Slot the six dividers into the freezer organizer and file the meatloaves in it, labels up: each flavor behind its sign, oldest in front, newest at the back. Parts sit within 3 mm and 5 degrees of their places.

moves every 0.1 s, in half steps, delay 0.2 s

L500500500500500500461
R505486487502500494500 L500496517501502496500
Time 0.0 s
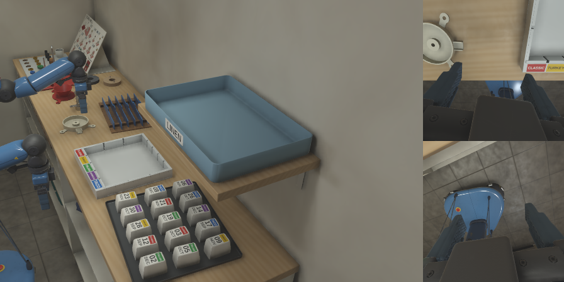C533 R366759541500600500533500406094e291719521 L368737676500600500533500405094e300704644

R514466469505500487500 L503488544503504491500
R520448452508500479500 L504480570506506485500
R525434439508500473500 L506476588506508479500
R527428433509500471500 L507472596506508477500
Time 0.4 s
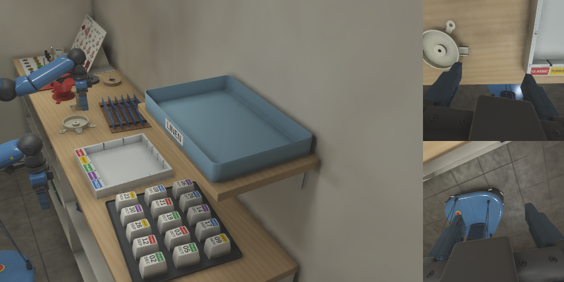C533 R369754536507600503533500406094e290719521 L369736683505600502531500405090e299704646

R528426431510500472500 L508472599506510477500
R527432438510500474500 L508476588506508479500
R524444447506502477500 L507480573506506483500
R515464465504502484500 L504488546504504489500
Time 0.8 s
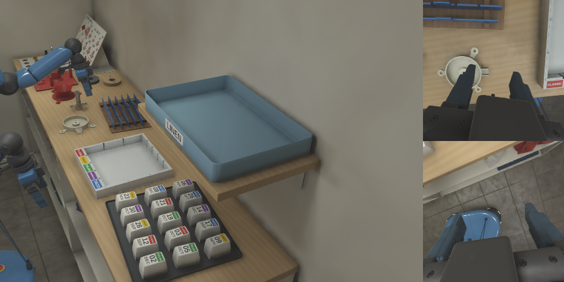C533 R374738521528595511533501406094e287718521 L371730704522597505524499403055e298701655

R507486486 L502492518
R501498496
hold
hold
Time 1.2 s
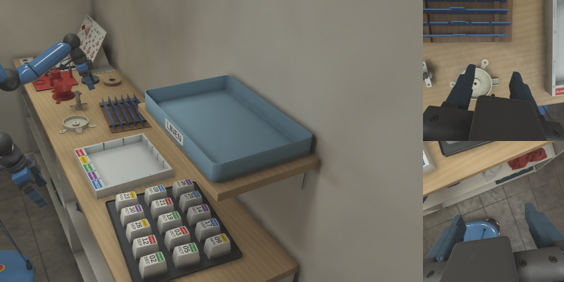C533 R377731515537592513532500405094e288719521 L371727712529595506521500402055e298699660

hold
hold
B503500502
B508499505
B514498507
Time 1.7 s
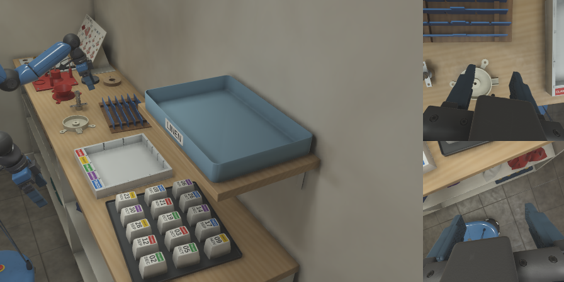C533 R377731515537592513532500405094e288718521 L371727712529596506522500402055e298699659

B519497510
B523497513
R506502502 B527496515
B530496516
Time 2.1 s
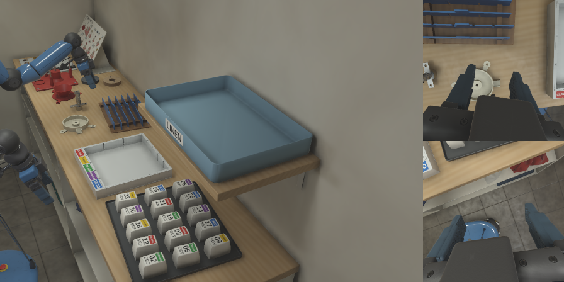C533 R383731519537592514534500406094e295718523 L373727716529595507524500403055e301699661

L499500502 B532496518
B533496519
B534496519
B534496519
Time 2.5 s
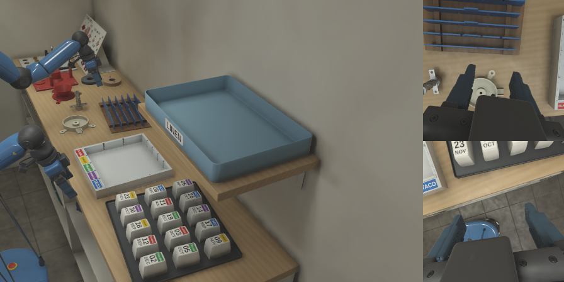C533 R399731528536592515539500408094e310719528 L379727724528596508529500404055e309699667

B534496519
B532496518
B530496516
B526496515
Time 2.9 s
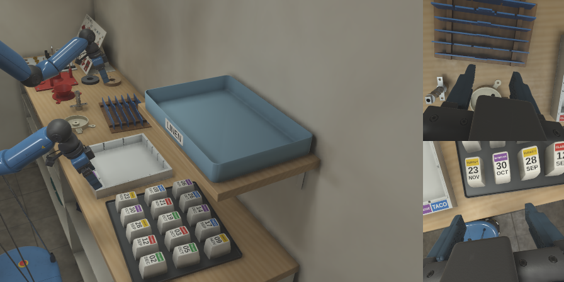C533 R416731541535592517544500410094e327719535 L384728735528596510534500406055e318699673

B522497513
B518498510
B514498507
B508499505
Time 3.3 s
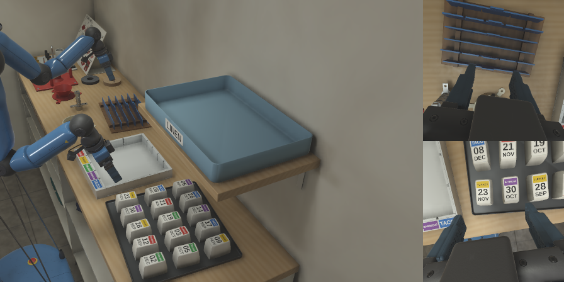C533 R429732551534592519549500413094e340719541 L388728744527596511539500408055e324699678

hold
hold
hold
hold
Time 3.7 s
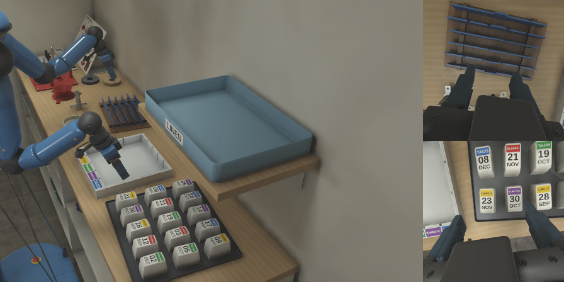C533 R433732555533592519550500413094e344719543 L389728747527596512540500408055e327699681

hold
hold
hold
R500508500e500508500 L500508500e500508500
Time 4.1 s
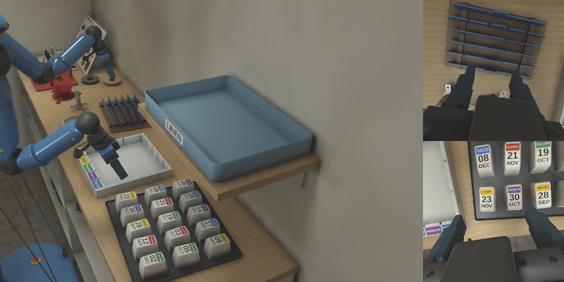C533 R432731554534592520550500413094e344718543 L388727746527595512540500408055e326699680

R498520499e500522500 L498520499e500522500
R498532499e500536500 L498532499e500536500
R498544499e497542501 L500544500e498542499
R500554500e493542500 L500554500e498544496
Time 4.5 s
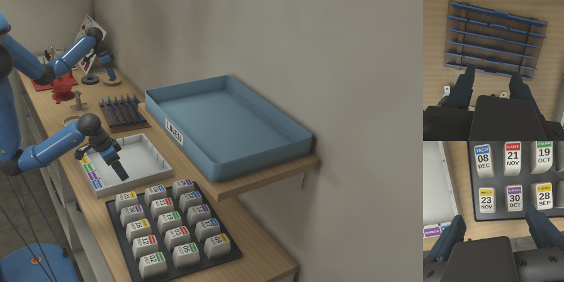C533 R433734554534592520550500413094e344721543 L389730746527596512540500408055e327701680

R502550501e496540500 L500550500e498542499
R502540501e500540500 L500540500e500540500
R500536500e502540501 L500534500e502538501
R498538499e500540500 L500538500e500540500
